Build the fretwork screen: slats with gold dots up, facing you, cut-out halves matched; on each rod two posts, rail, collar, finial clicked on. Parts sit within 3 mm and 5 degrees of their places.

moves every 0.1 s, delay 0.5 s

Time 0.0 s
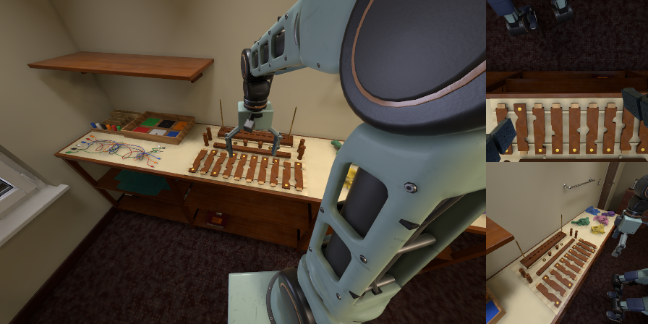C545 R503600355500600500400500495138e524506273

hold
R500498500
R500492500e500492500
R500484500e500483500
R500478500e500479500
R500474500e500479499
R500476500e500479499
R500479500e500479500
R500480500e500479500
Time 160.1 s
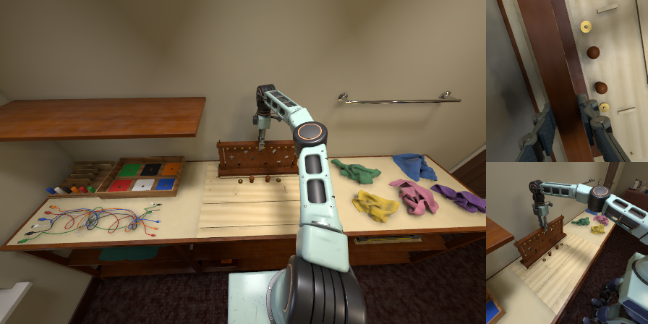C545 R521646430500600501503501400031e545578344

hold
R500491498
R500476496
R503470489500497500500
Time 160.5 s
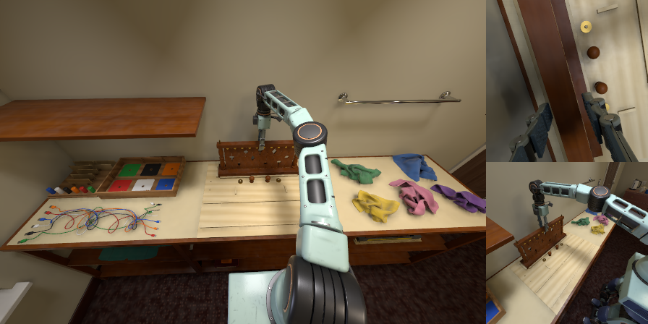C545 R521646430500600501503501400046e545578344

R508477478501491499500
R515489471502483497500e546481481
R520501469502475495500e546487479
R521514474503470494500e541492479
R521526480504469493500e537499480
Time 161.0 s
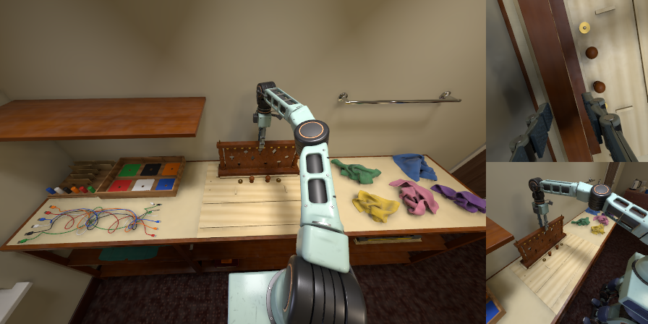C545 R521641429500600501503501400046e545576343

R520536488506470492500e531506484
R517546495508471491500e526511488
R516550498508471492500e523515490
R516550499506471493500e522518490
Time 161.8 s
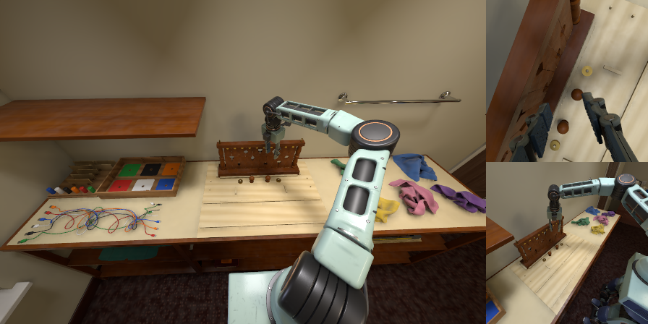C545 R536654412513597520572505431046e580571327

R518537496501476500500
R511533497501485500500
R505523498501493500500
hold
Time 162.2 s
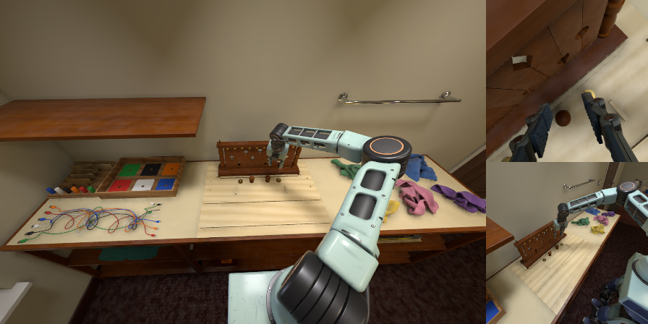C545 R543671411510594531594501466046e587577323

R501501500500500499500
hold
R500500500500500500500
R500505500e500507501
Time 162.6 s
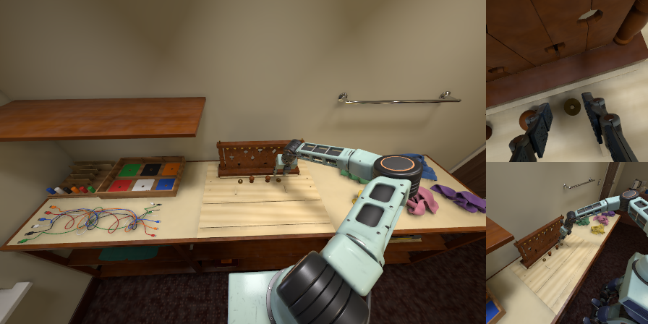C545 R551689409498594534600501503046e595588317

R500515500e501513500
R500521500
R500520500
R500513500
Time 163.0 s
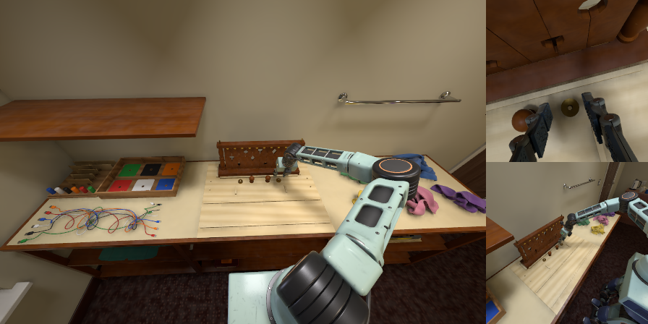C545 R551690409499594535600500504046e596588317

hold
hold
hold
R500500500500500500474
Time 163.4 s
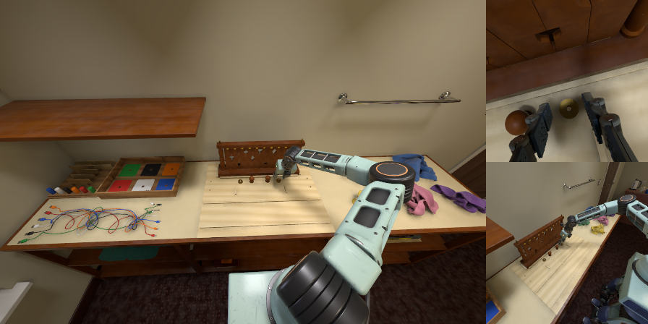C545 R551697409499594535600500504046e595594318

hold
hold
hold
hold
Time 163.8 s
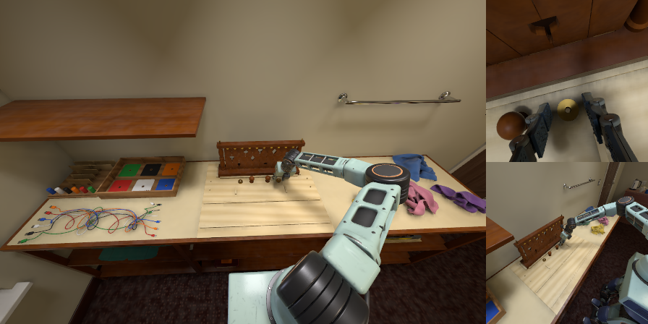C545 R552699409499594535600500504046e595594318

hold
hold
hold
hold
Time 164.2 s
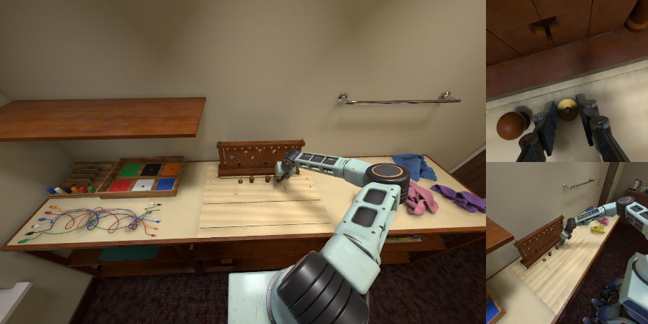C545 R552699409499594535600500504030e595594318

hold
R500492500
R500479500
R504466501
R509458503e505479492
R515455506e506481490
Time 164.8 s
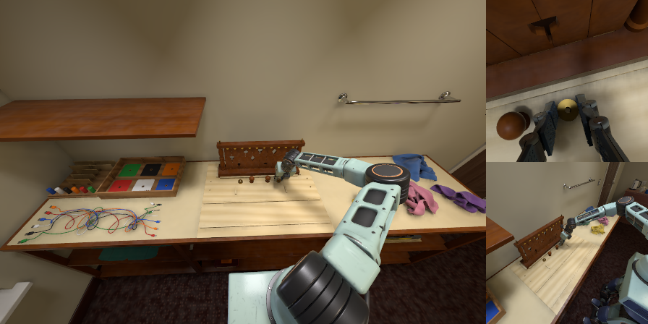C545 R552699409499594535600500504029e595594318

R522455508500499500500
R524457510
R523457510
R521457510
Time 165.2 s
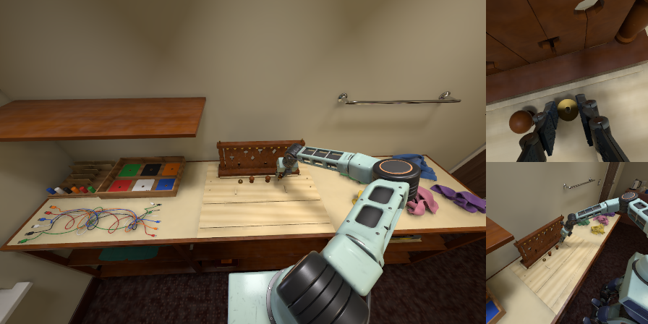C545 R553686410499594535600500504029e597586315

R521456510e499486497
R521456509e499487496
R520456507e499486495
R519456507500501500500e497486498
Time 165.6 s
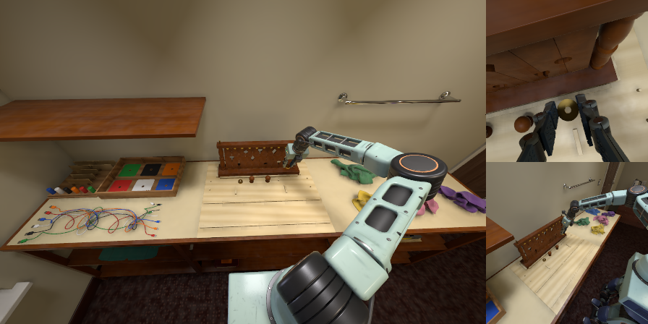C545 R563666414498594535600500505029e598578311

R517459509e494488502
R513469513
R507480517
R503491514
